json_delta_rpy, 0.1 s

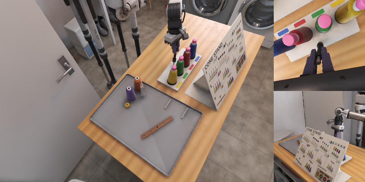R 597 108 142, 17 1 -99, 5 -100 0, 12. Base. Camera 1020 -397 820, -45 23 -86, 60 79 -11

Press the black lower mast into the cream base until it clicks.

{"arm": {"position": {"x": 0.0, "y": -0.1, "z": -1.9}, "grip": 0.00}}
